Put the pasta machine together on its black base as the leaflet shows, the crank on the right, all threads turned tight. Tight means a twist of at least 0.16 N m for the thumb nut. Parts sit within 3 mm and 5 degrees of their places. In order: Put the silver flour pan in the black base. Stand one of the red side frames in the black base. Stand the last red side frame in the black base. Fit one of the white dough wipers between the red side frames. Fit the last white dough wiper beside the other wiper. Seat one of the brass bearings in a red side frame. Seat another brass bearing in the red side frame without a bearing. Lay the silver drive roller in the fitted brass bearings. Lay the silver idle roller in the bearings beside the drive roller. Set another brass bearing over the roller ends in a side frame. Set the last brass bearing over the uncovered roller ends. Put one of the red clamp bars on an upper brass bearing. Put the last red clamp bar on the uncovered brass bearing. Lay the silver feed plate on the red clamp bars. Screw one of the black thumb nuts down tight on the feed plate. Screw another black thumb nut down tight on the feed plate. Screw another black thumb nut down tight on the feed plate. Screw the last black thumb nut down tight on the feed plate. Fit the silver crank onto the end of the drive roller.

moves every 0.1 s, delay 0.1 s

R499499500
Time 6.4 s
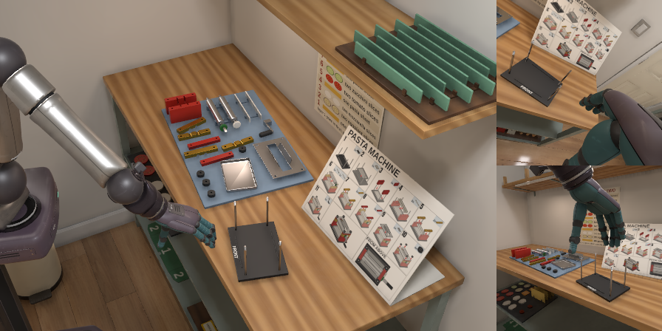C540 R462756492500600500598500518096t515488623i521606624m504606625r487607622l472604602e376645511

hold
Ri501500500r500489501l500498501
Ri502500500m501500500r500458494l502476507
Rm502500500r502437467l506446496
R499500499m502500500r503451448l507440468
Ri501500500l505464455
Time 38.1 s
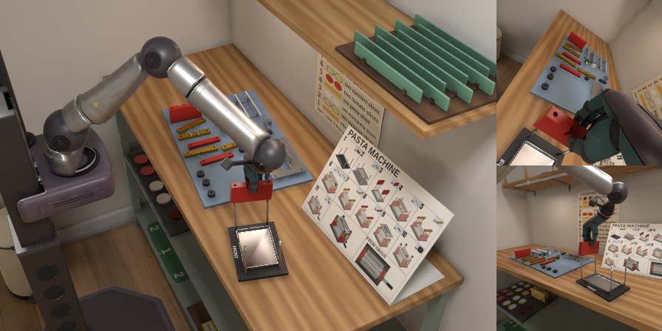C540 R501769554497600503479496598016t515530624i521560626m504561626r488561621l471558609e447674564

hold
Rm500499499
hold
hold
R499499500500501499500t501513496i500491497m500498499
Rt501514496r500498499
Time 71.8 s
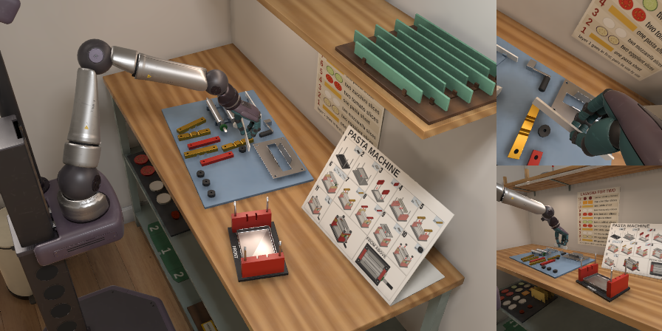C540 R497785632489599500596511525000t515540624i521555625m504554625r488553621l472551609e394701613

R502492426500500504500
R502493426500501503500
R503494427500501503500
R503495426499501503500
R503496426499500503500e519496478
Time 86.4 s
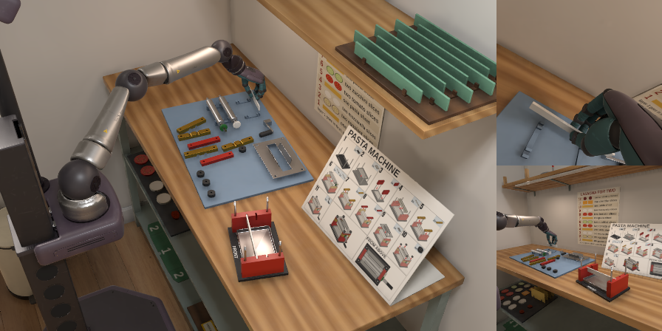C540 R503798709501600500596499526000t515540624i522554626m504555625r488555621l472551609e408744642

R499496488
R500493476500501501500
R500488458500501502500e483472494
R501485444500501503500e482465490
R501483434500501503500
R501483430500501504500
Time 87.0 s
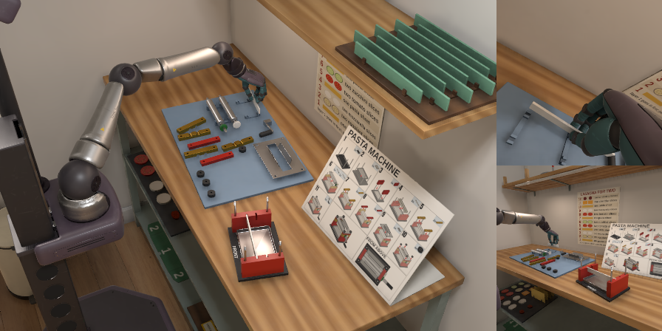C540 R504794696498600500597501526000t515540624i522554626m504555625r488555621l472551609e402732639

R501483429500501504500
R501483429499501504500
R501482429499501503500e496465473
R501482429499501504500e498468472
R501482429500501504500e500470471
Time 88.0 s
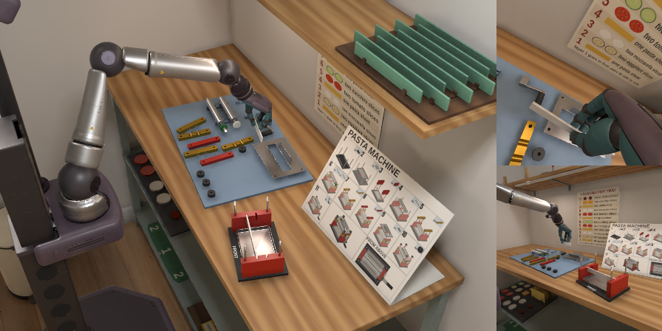C540 R505780638488599500597511523000t515540624i522554626m504555625r488555621l472551609e400704614

R502488428499501504500e508485472
R502489428499501504500e509487474
R502490428500501504500e510488473
R501492427500501504500e512490474
R501494427500501504500e514493475
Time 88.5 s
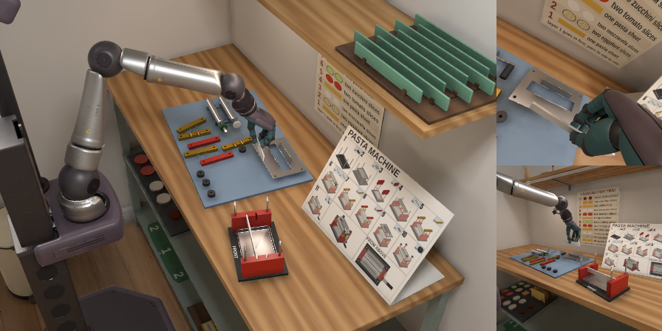C540 R506776612484599500596516522000t515540624i522554626m504555625r488555621l472551609e403699605

R501496427500501504500e516495477
R501497427500501504500e518498477
R501498427500501503500t500510497i499492497m500498500e520500478
R501499427500501503500e523502479
R501499427500501503500
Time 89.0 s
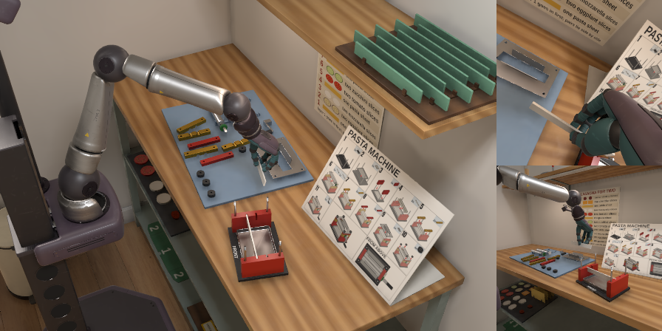C540 R507775579478597500596522520000t515539624i522554626m504555626r488555621l472551609e412697593

R502500428500501504500
R502501428499501504500
R501503428500501504500
R501508430500501503500
R500523440500501502500e532516477
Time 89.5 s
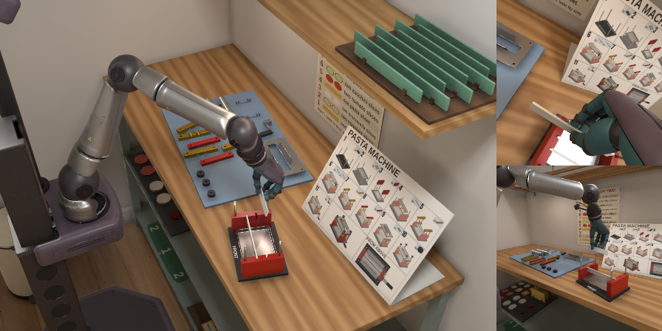C540 R508775549472596500594527519000t515540624i521554626m504555626r488555621l472551609e424700582

R500538454500501502500e531518483
R499544473e525517490
R499539487
R499525496
hold
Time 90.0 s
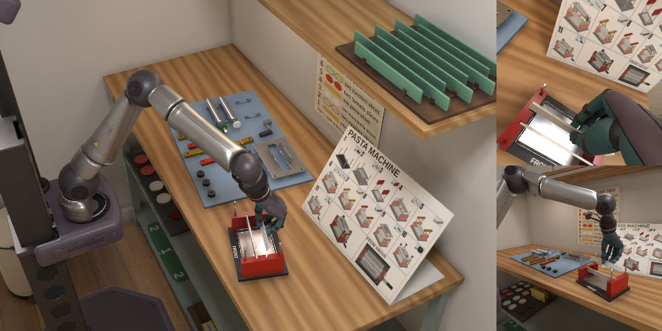C540 R509788535470595501594529518000t515540624i521554626m504555626r488555621l472551609e433705578

hold
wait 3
Rt499510496m501497498
R499499501
hold
R499500501
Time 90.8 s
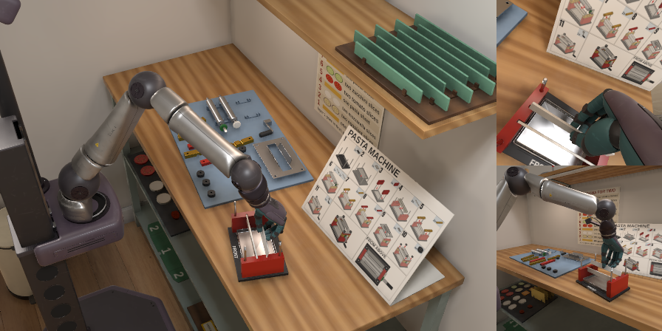C540 R509791534470595501594529518000t515539624i521554626m504555626r488555621l472551609e434706578

hold
hold
R499500500499500500500
R499501501
R499502501498501500500
R498502501497501500500
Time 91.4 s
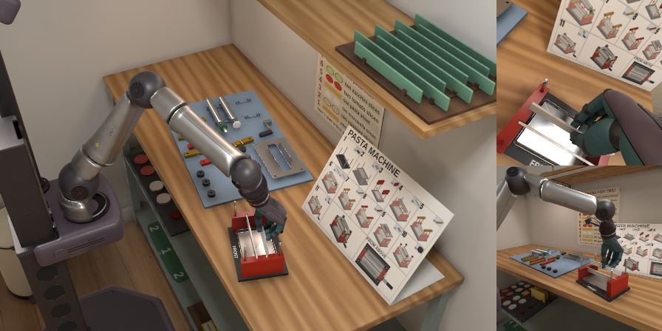C540 R509792535470595500594529517000t515539624i521554626m505555625r488555621l472551609e433706578

R498502501
R499502501497501499500
R500503500
R500504500
R501503500
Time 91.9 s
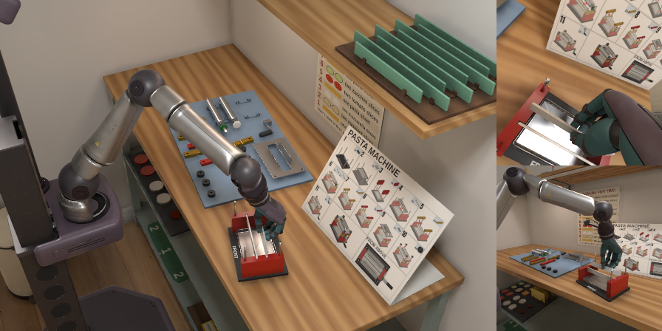C540 R509793535471596497594529515000t515539624i521554626m505555625r488555621l472551609e433706580

R502502500
R501502500500500499500t501510497
R500502500501500497500
R498501500501500494500
R497501500502500491500m500498499
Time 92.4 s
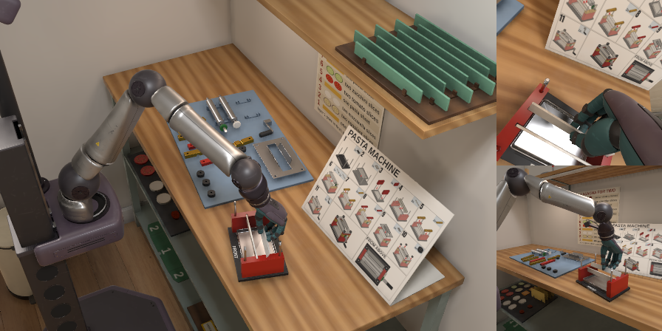C540 R509794535472596497595528515000t515539624i521553626m505554625r488555621l472551609e433705580

R496501499502500490500
R495501499502500490500
R495501499502499490500
R495502499501500490500
R495502499502500489500
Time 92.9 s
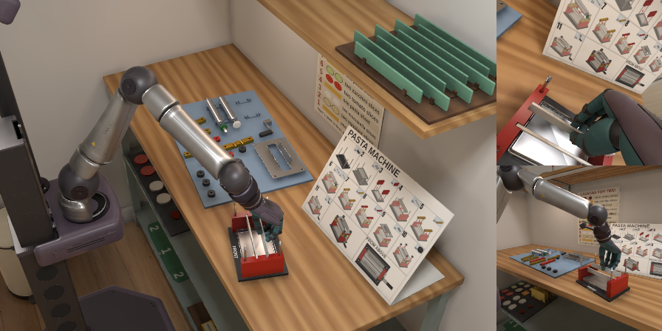C540 R509794535486599500598514516000t515539624i521553626m504554625r488555621l472551609e427701577

R495501500502500490500
R495500499502500490500
R496500499501500491500
R497500499
hold
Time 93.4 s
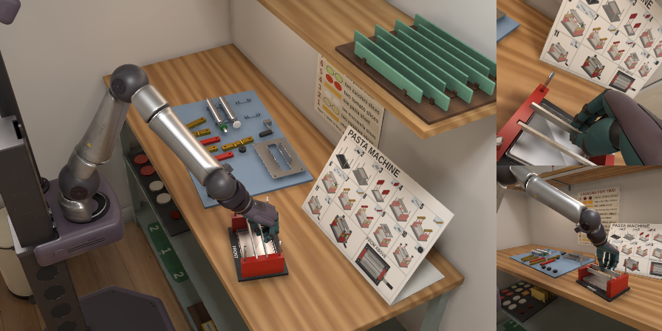C540 R508795535499600502599500516000t515539624i521553626m504555625r488555621l472551609e422697573

hold
hold
R499505500
R499510500e507504501
R499511500
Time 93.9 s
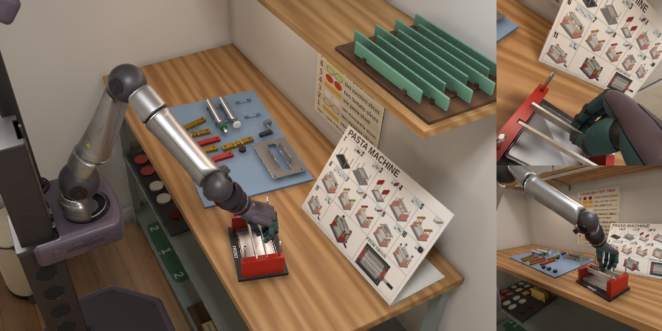C540 R508796535501600502599499516000t515539624i521553626m504555625r488555621l472551609e423698573

hold
hold
Rt501510496m500499500
hold
hold
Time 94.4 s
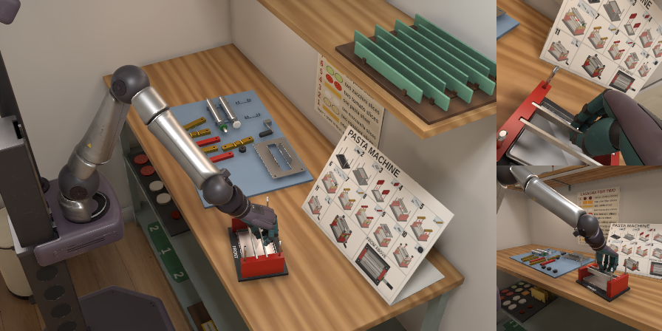C540 R508798535501600502599499516000t515539624i521553626m504555626r488555621l472551609e424698573

Rt500505499i499496499
Rt500500501i500500501m500500499
Rt500498500i500502500m500502500r500502500l500502500
Rt500496500i501506500m500505500r500505500l500505500
Rt500494499i500509499m500506500r500507500l500510500
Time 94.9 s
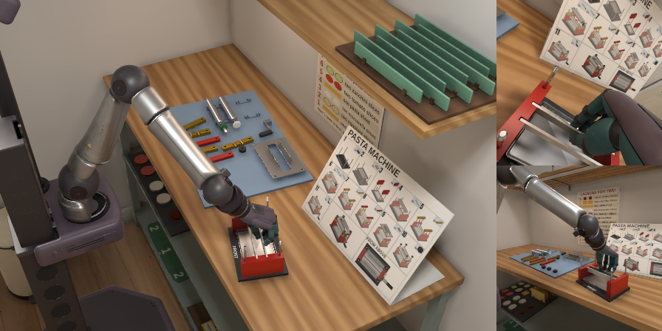C540 R508798535501600502599499516003t515537625i521555626m504556625r488556621l472552609e424698573

Rt500495500i500507499r500504500
Ri499502499l500507500
Rl500505500
Ri500499500l500503500
hold
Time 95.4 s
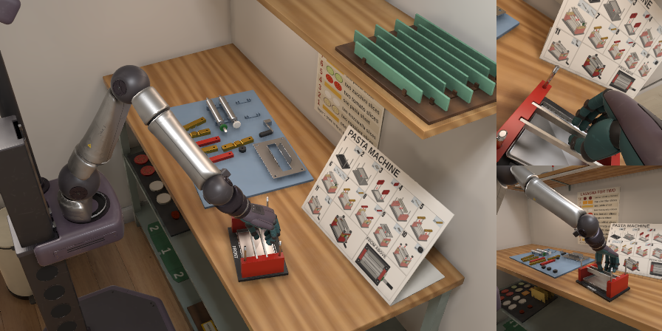C540 R508798535501600502599499516013t515533624i521562625m504562625r488562621l472563609e424698573

R499499500
Rt500498501
R499494500
R499487500t500497501
R497474504500498500500
R495460511500495500500t500500499
R491457523500489500500t500501499
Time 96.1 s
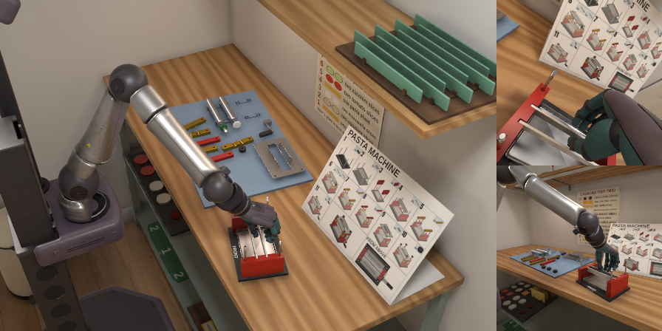C540 R507794536501600502599499517016t515531625i521561625m504562625r488561621l472564609e420696574

R487466536500483500500
R483481546500478500500
R482492552500476500500e478491503
R481497554500474500500e482493504
R481498554500474500500
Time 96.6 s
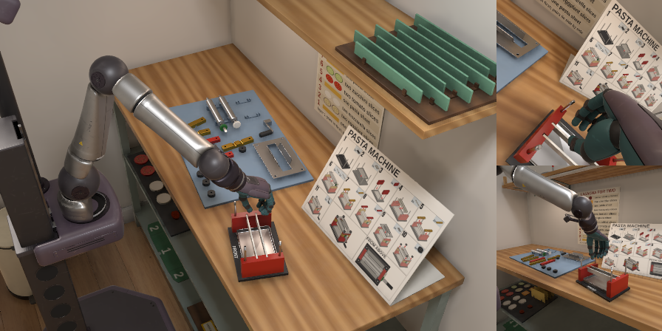C540 R502783552500600502591499542014t515532624i521561625m504562625r488562621l472564609e409691575

R481499553500474500500
R481499553500475500500
R481499553500475500500
R481498554500475500500
R482499553500474500500
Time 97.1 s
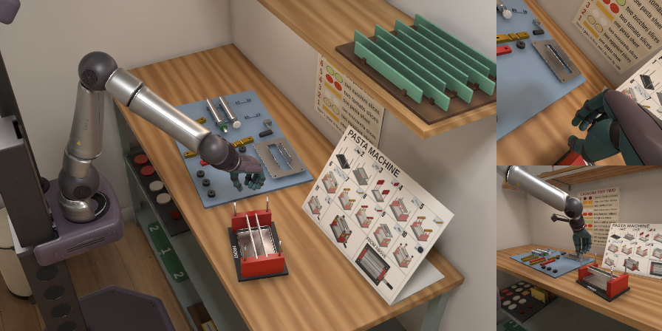C540 R494783574500600501570499572014t515532624i521561625m504562625r488562621l472564609e404689575

R483499553501474500500
R484501553500475500500
R485502554500475500500
R486504554500475500500
R488506555500474500500e512506515
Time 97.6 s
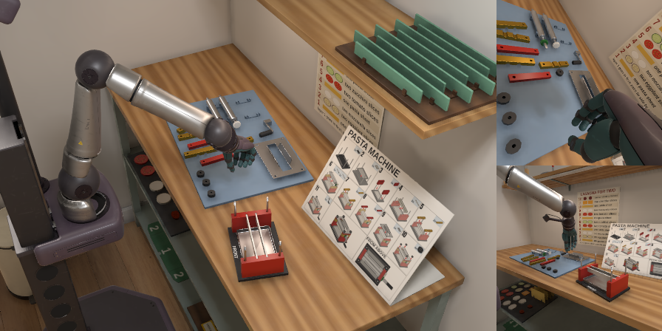C540 R488783594500600500543500590014t515532624i521561625m504562625r488562621l472564609e403689577

R490508554500475500500e515508518
R492510556500475500500
R493511555501475500500
R495513556501475500500
R497515556501474500500
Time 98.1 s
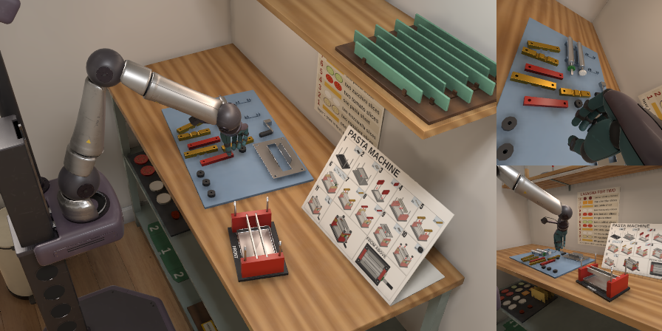C540 R484787619500600500504500600014t515532624i521561625m504562625r488562621l472564609e411694585

R499517556500475500500
R500519556500475500500
R501521556500475500500e530529531
R501524548501478500500e527530529
R501527536501484500500
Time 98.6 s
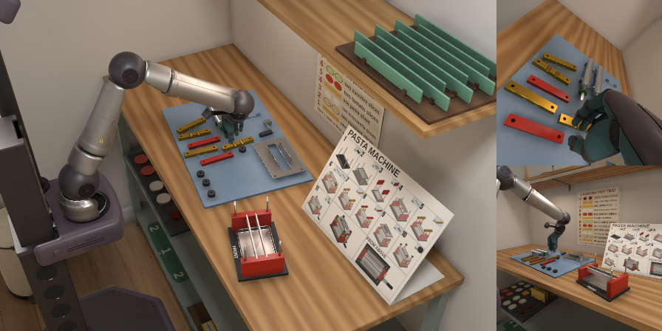C540 R484795643499600500468500595014t515532624i521561625m504562625r488562621l472564609e423704597

R500524520501491500500
hold
hold
hold
R500500499500500499500
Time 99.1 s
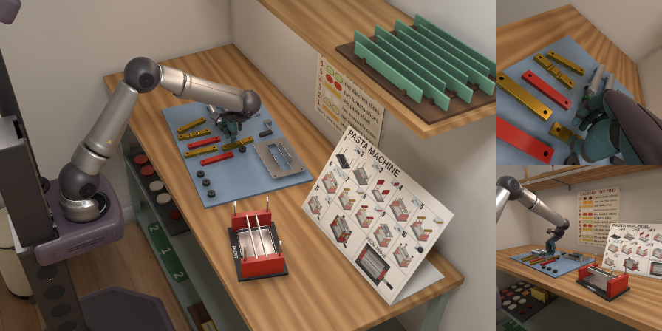C540 R484802650499600500457499590014t515532624i521561625m504562625r488562621l472564609e426709600

hold
hold
R500507499t500494500i500507500m500507500r500507500l500507500
R500514499t500492500i500508500m500508500r500509500l500508500
R500520499i500507500
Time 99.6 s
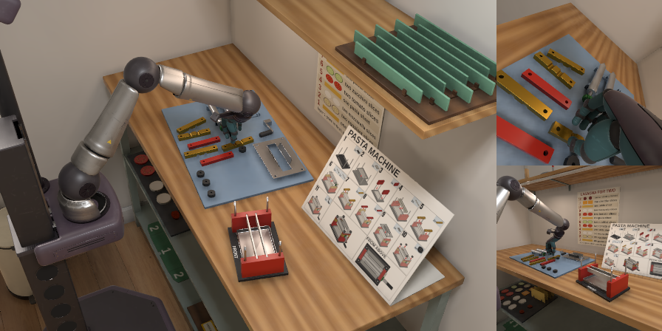C540 R484803651500600500457500590021t515529624i521565625m504565625r488565621l472568609e426709600

R500520499
R499514498l500501500
hold
hold
hold
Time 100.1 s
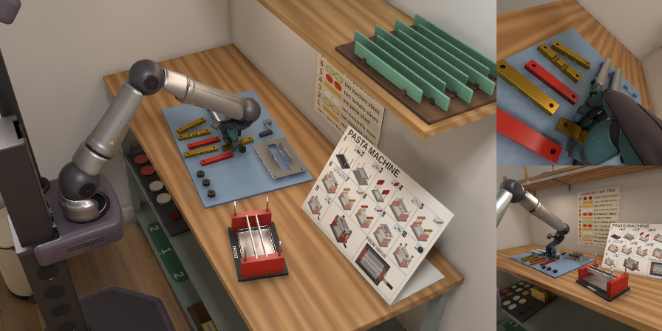C540 R484809650500600500457500590031t515524624i521570625m504570625r488570621l472572609e429711601

R500499499
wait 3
R500499498
hold
hold
Rt500510500i500490500m500495500r500490500l500495500
hold
Rt500504500i500495500m500495500r500495500l500495500
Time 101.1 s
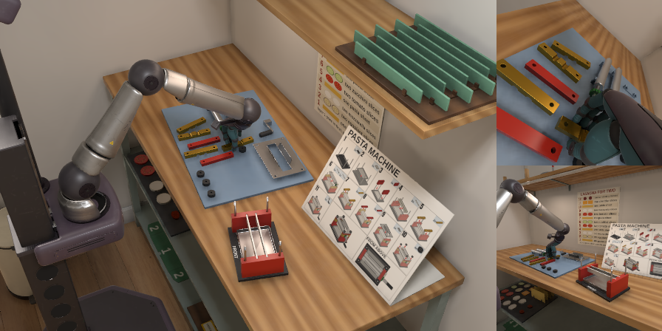C540 R484809650500600500457500590019t515530624i521563626m504566625r488564622l472568609e429711601

Rt500498500m500495500r500501500l500495500
Rt501504499i500497499m500499499r500499500l500493500
Rt501514497i499492498m500498499r500498499l500494500
Rt502522493i499489496m500497498r500497499
Rt502522492i499488496m500495498r500497499
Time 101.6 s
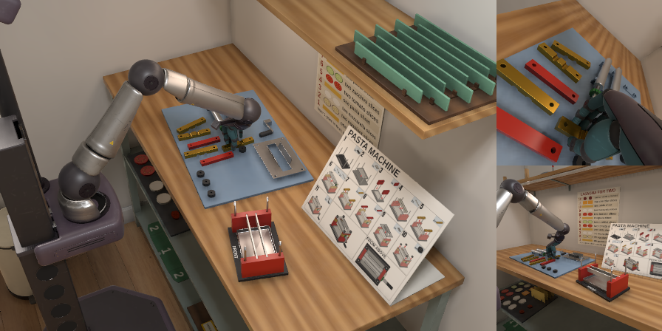C540 R484809650500600500457500590015t515532624i521562625m504563625r487563622l472560609e429711601

R499495499t502522492i499486496m500494498l500499500
R499487499
R500478499t502520493i500485495r501497499
R500470499t501519493m500495498
R500472499t501517494i500487495m500497499
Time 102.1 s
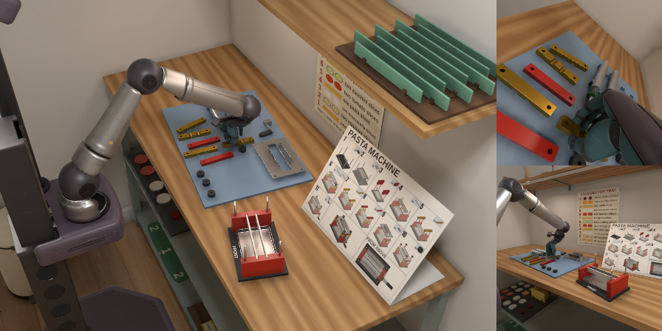C540 R484804650500600500457500590014t515533624i522562626m504561624r488561621l472559609e427709600

R499480499t501516495i499489496m500498499
Rt502514495
Rt503514496
Rt503513496
Ri499488496
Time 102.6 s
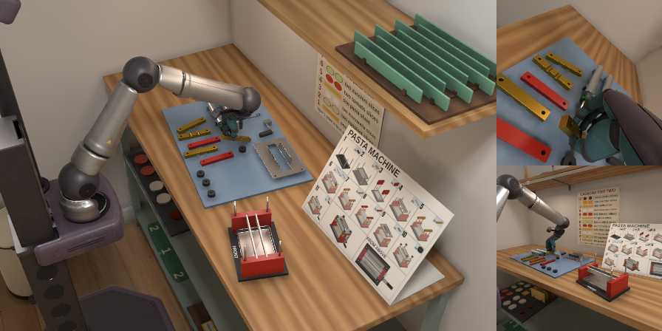C540 R484799650500600500457500590014t514533624i522562626m504562625r488560621l472559609e426708599

R500500499
R500505503
R500512508
R500518512e507512512
R501521512
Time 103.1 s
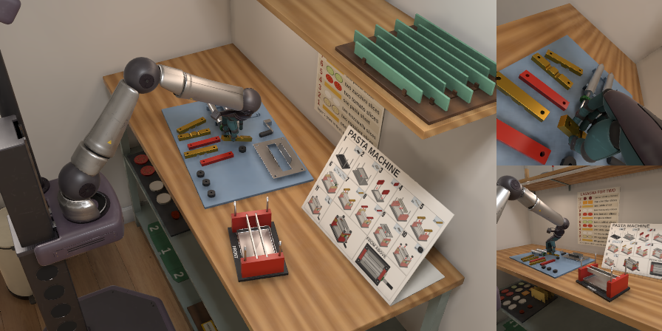C540 R484802652500600500457500590014t514533624i521562626m504562624r488560621l472559609e427709600

R500520509
R500517504t502515495m500499500r499501501
R500511500
Rt501513496i499491498m500499500l500499500
Rt501507498i500495499m500500501
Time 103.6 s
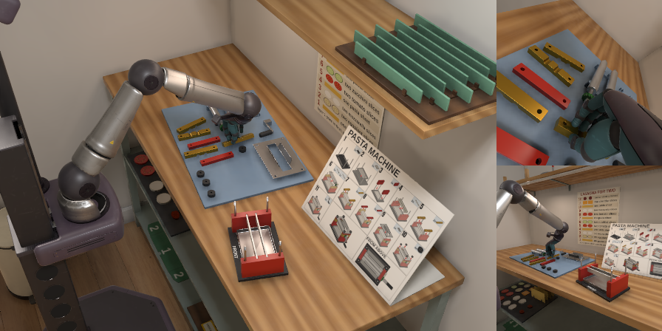C540 R484807655500600501457500590010t515535623i521560625m504560624r487561621l472559609e429712603

Rt500505499i500496499m500501500
hold
hold
Rt500505499i500498500m500502501r500501500l500501500
Rt500499499i500503500m500505501r500505500l500507500
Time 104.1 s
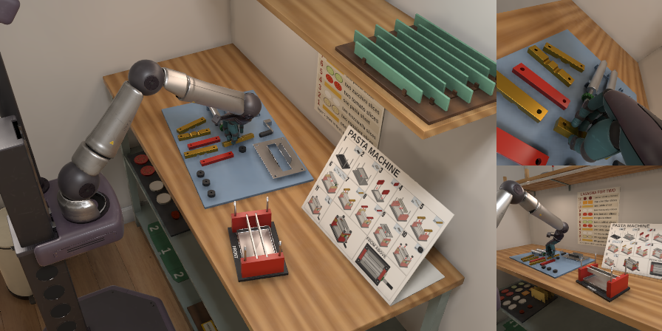C540 R484807655500600501457499590012t515533624i521559625m504561624r487561621l472558609e429712603

Rt500492500i500509500m500508501r500509500l499512500
Rt500490501i500511501m500508501r500509500l499513500
Rt500491501i500510501l501508500
Rt500496500m500502500l501504500
Ri500501500
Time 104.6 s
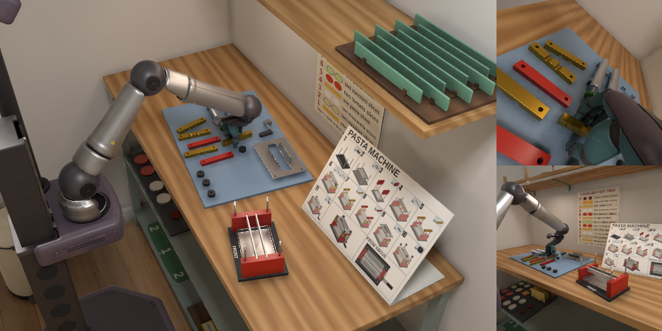C540 R485809655500600500457500590032t515523625i521571625m504570626r487572621l472573609e429713603

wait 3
R499498499
R499497499
R501491500
R504483501
R510479504
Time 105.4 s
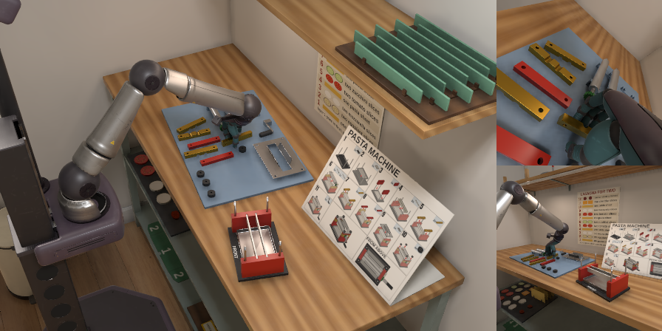C540 R485808655500600500457500590033t515523624i521571625m504571625r487572621l473573609e429712603

R516481506
R516487506
R511493504
hold
hold
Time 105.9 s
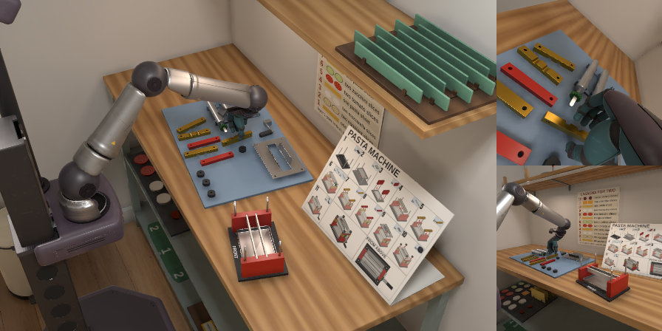C540 R490802657500600500457500590033t515523624i521571625m504571625r487572621l473573609e431714603

hold
R499500500498499499500
R499501501496498498500
R498502502493497497500
R497502502492497496500
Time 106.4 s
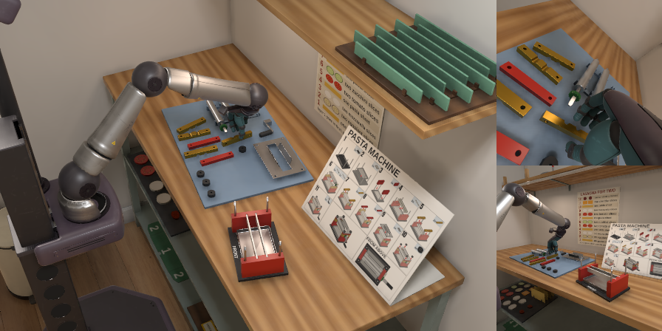C540 R490802658502600496456504590033t515523624i521571625m504571625r487572621l473573609e430715605

R497502502492497496500
R497501502492497496500
R497502502493497496500
R497503502493497496500
R497507500494497496500
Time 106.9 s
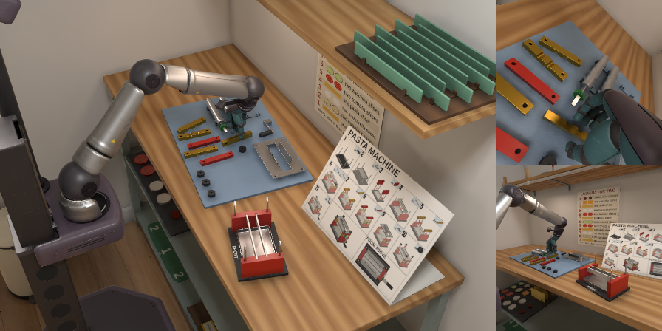C540 R489804659508599485453517586033t515523624i521571625m504571625r487572621l473573609e428715609

R498511499
R499510498
hold
hold
hold
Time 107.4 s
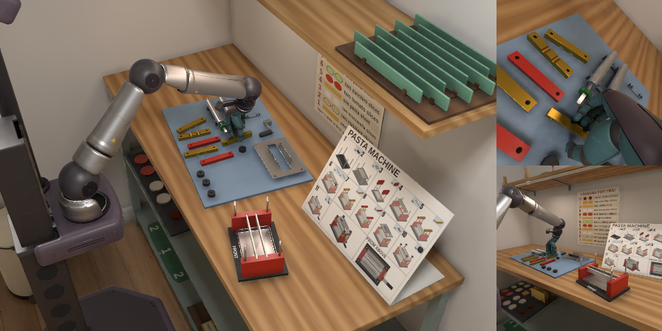C540 R489807659510598482452521585033t515523624i521571625m504571625r487572621l473573609e427716610

hold
R501498496
R502497494e500501502
R503496492
R503495492
R504495492
R504495491
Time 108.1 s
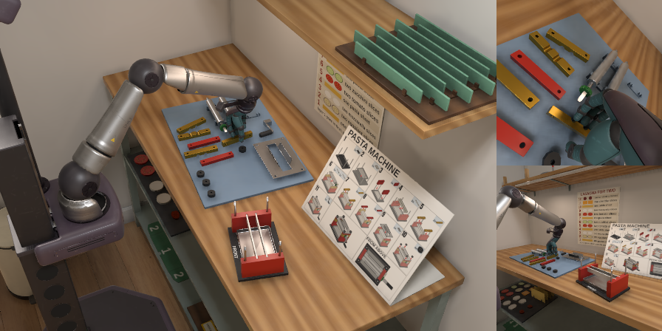C540 R490806657510598482451520585033t515523624i521571625m504571625r487572621l473573609e427716610

R504495492
R503496493502501501500
R502495496504501502500
R501495498506501503500
R500495500507501504500
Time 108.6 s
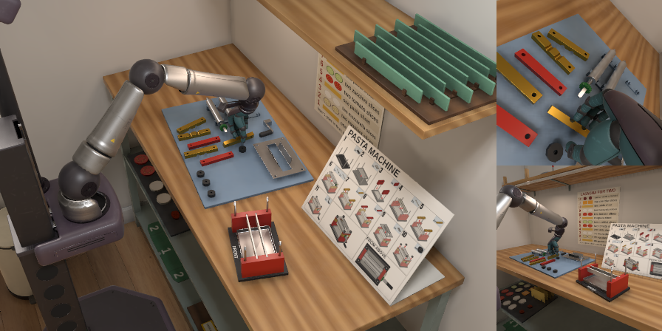C540 R491804655509598484452518586033t515523624i521571625m504571625r487572621l473573609e429715608

R500495500508501504500
R500496500508501504500
R499496500508502504500
R499496500507502504500
R499496501507501504500
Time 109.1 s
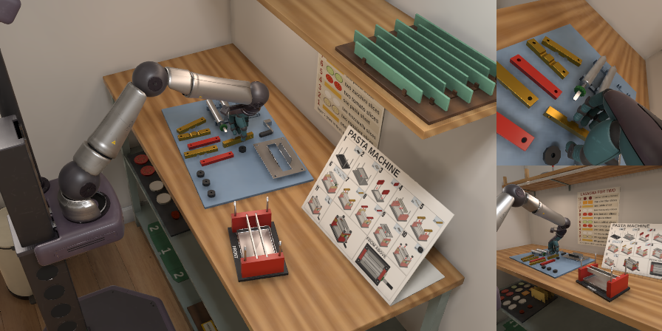C540 R491803656503600495453506588033t515523624i521571625m504571625r487572621l473573609e431715604

R500496500
hold
hold
hold
R492494496501504499500
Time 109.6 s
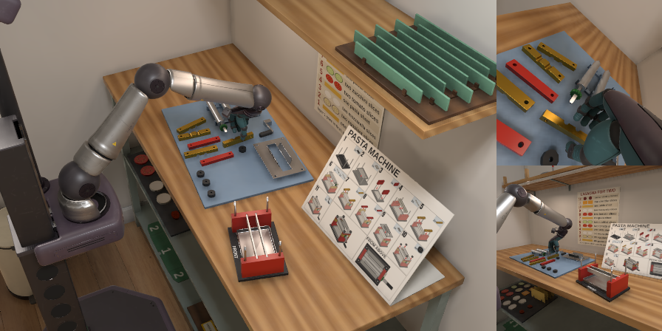C540 R491802656500600500453500588033t515523624i521571625m504571625r487572621l473573609e432715603

R484488492501510497500
R473477488502522493500
R467470485503533489500
R469469487503544486500e422446474
R477474492501550484500
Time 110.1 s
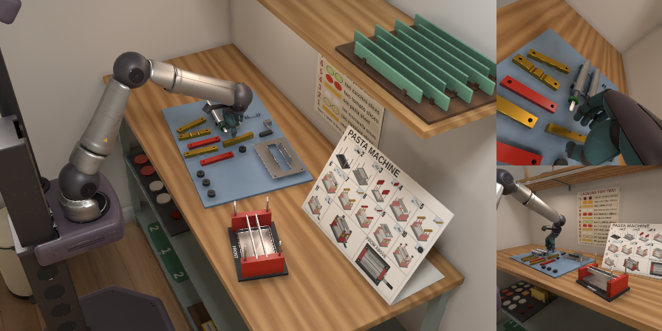C540 R482793652511599501484500599033t515523624i521571625m504571625r487572621l473573609e413699596

R490484498499549484500
R500491504497545485500
R507495508496541487500
R512498511495538488500e459513547
R515499514494537489500e456528567
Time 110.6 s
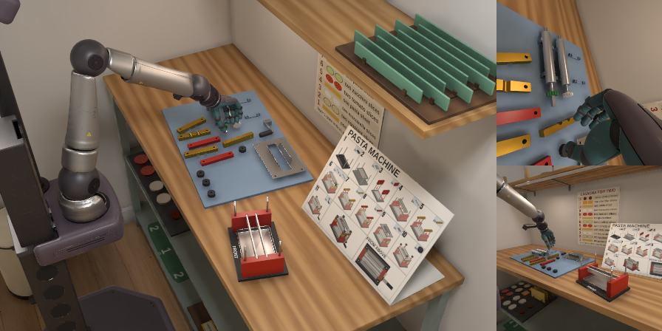C540 R482789653525596485547501588033t515523624i521571625m504571625r487572621l473573609e392693599

R517501515493536489500e454544581
R518512516491537489500e459562590
R518525516490537489500e469577589
R514533512491529492500e482571570
R509532507494517495500e493553545
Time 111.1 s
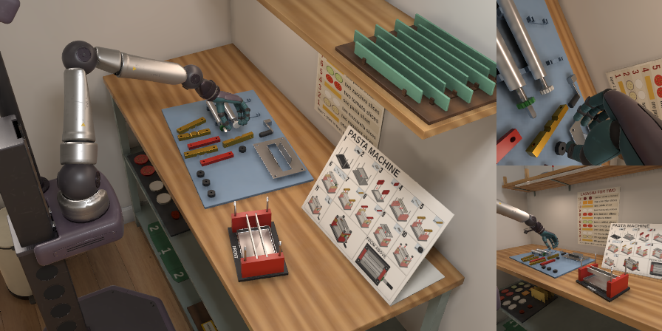C540 R488794658525590464582501557033t515523624i521571625m504571625r487572621l473573609e379710626

R503521501e498529521
R501511499499502499500e499513509
hold
hold
hold
